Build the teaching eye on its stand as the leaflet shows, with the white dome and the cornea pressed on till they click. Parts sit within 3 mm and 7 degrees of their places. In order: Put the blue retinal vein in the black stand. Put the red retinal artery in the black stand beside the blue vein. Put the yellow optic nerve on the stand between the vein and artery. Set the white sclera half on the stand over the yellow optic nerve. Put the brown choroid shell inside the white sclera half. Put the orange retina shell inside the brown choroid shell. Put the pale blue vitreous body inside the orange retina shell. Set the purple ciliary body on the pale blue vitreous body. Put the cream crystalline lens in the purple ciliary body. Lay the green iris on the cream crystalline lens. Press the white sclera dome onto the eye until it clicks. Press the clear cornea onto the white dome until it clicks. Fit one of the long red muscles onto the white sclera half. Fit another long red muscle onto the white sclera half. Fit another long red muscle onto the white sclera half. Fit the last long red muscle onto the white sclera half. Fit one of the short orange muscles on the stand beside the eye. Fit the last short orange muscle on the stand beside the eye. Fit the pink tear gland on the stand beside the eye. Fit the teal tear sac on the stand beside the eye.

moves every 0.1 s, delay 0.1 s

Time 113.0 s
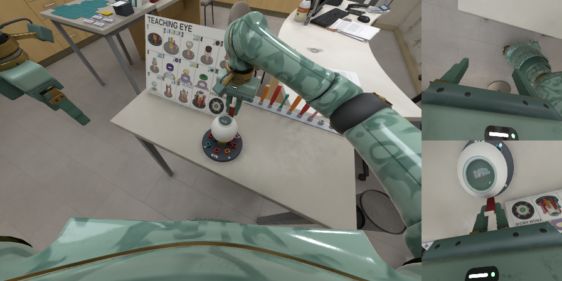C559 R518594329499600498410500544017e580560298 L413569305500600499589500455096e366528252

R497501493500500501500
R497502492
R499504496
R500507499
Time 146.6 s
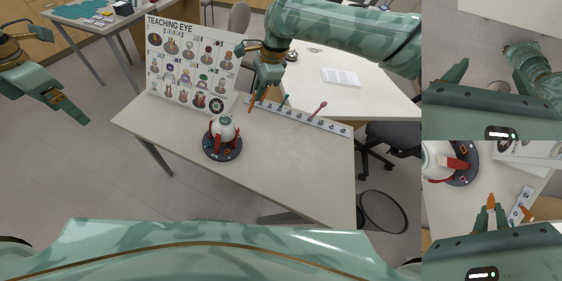C559 R537587340499600499483501598017e595533296 L413570305500600499589500455096e366528252

R467496498500452500500
R467496499500451500500
R467496499500451501500
R468496498500452501500
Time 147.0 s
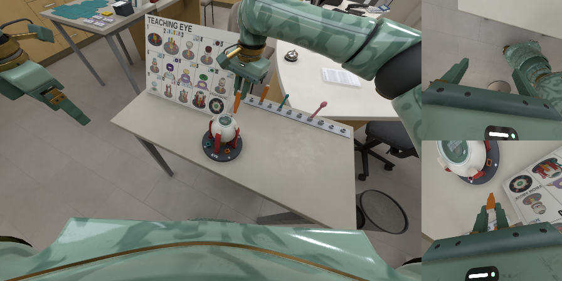C559 R522586340500600498421501561017e583537300 L413570305500600499589500455096e366528252

R469499496500453500500
R472503494501455500500
R479509488501462500500
R487515482500472500500
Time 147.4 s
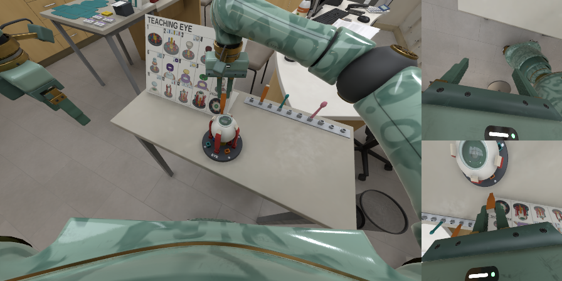C559 R509585338500600498400500495017e571542303 L413570305500600499589500455096e366528252

R496517480500484500500
R502516482500494500500
R503510489
hold
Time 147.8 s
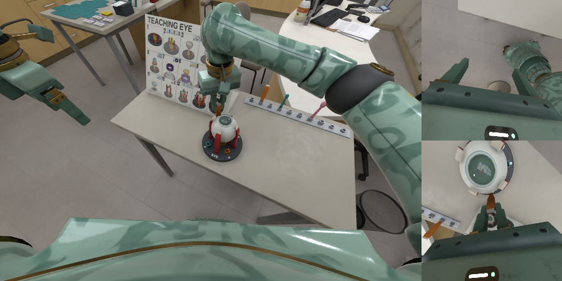C559 R506592330501600498405501467017e571549302 L413570305500600499589500455096e366528252

hold
hold
R500500495500499500500
R500502491
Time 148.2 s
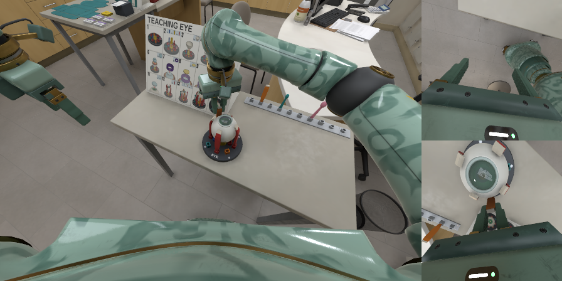C559 R506593330501600498405500468017e572549302 L413570305500600499589500455096e366528252

R500504493500500499500
R501507498500500499500
R500510500
R500512499
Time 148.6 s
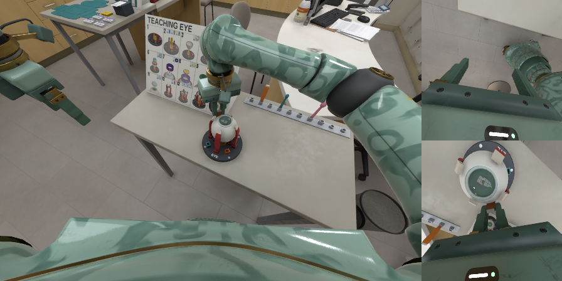C559 R506595327502600498406501467017e572550302 L413570305500600499589500455096e366528252

R500511499
R501510499
hold
R500502500
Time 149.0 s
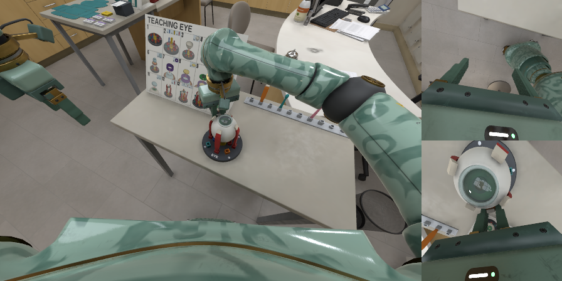C559 R506600327502600498406501467017e572554301 L413570305500600499589500455096e366528252

hold
hold
R500502499500500500510
R500502499500500500508
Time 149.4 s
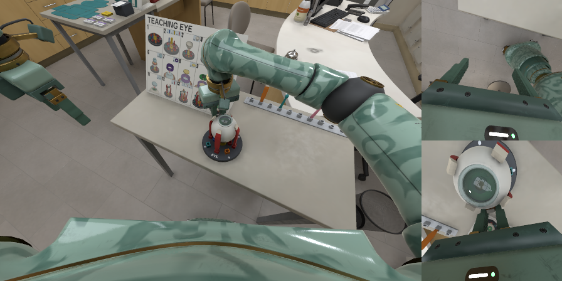C559 R506600327502600498406501467017e572554301 L413570305500600499589500455096e366528252

hold
hold
R500497500
R500489500
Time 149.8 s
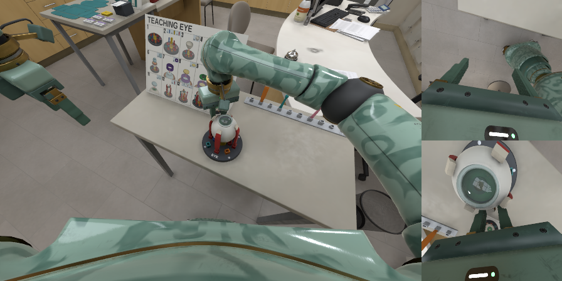C559 R506601327502600498406501467025e572554301 L413570305500600499589500455096e366528252

R500479500
R502469500501503500500
R504463502501508500500
R508467505500518500500
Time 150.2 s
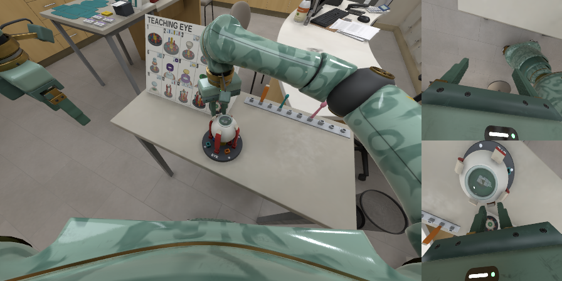C559 R507593327502600498405501468025e573548302 L413570305500600499589500455096e366528252

R512476509499528501500e508478500
R517487512500537501500e512484498
R520495514500544500500e514487497
R521500515500547500500
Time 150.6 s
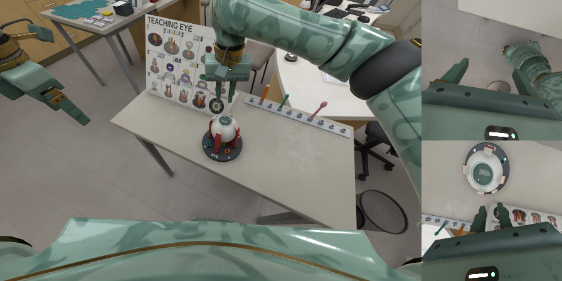C559 R512582331501600498400501507025e576538302 L413570305500600499589500455096e366528252

R521502515500548500500
R521502515500547500500
R521502515500547500504
R521503515500547500500
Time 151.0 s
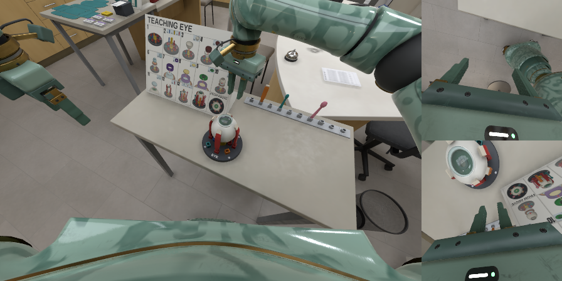C559 R520583338499600498430501571025e582533300 L413570305500600499589500455096e366528252

R521502516500547500500
R521502516500547499500
R521502515500547499500
R521503514500547500500
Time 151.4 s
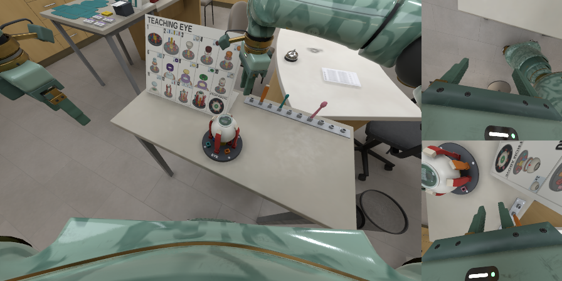C559 R530584345499600499493501600029e586529299 L413570305500600499589500455096e366528252

R521502515501548500500
R521502515500548499500
R521502515500547500500
R521502515500547500500
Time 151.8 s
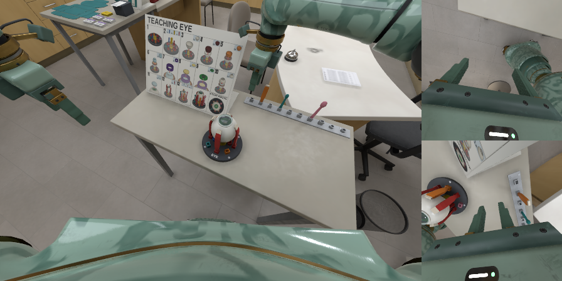C559 R539585352499600500561501579029e587526298 L413570305500600499589500455096e366528252

R521502515500547500500
R520502515500547500500
R521503515500547499500e494494501
R520504514499544500500
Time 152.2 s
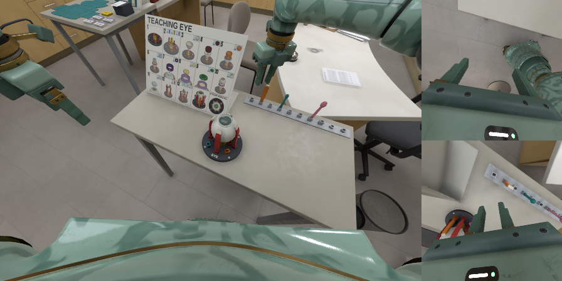C559 R548587359499600500598501520029e587524298 L413570305500600499589500455096e366528252

R518505513500540500500
R513509509500529500500
R508511505500517500500
R503507502500508500500
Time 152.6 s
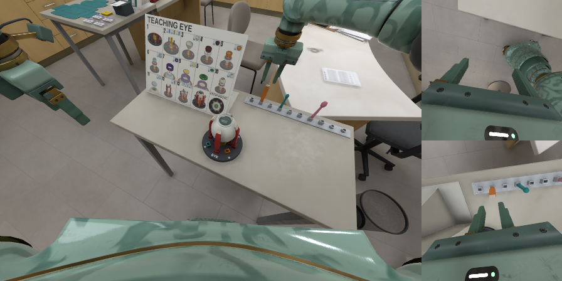C559 R555588364500600500594500466029e584524299 L413569305500600499589500455096e366528252

hold
R500500499
hold
R500501500
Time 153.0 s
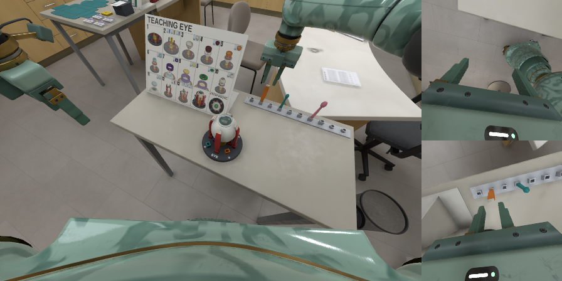C559 R556591365500600499590500456029e584525299 L413569305500600499589500455096e366528252

R501511500
R501521500501499499500
R501524500
R501521500
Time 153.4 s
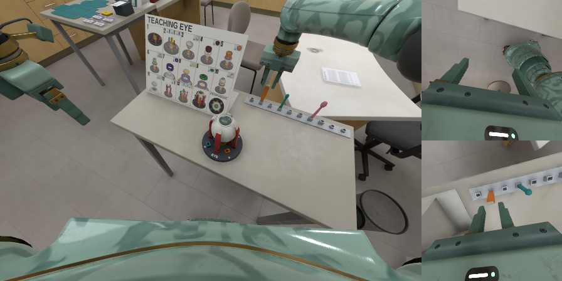C559 R556596365500600500590500457029e584528299 L413569305500600499589500455096e366528252

R500511500
R500503499500500500471
hold
hold
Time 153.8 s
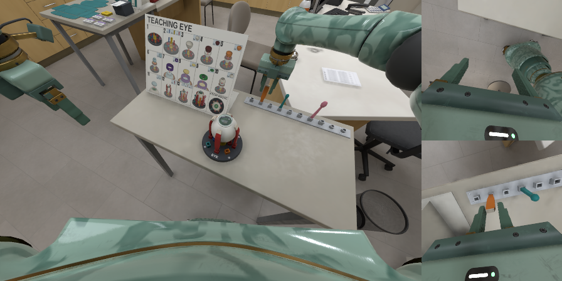C559 R556602365500600500590500457017e584531300 L413569305500600499589500455096e366528252

hold
R500498500
R500490500
R499482499
R498478493500499500500e505483496
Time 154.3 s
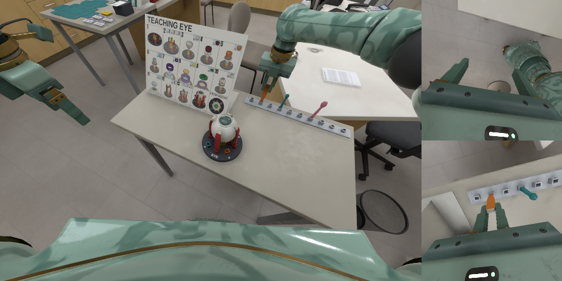C559 R556600365500600500590500457017e584530299 L413569305500600499589500455096e366528252

R495479485500496500500
R490484469500490500500
R484490453500485500500
R482493443500482500500
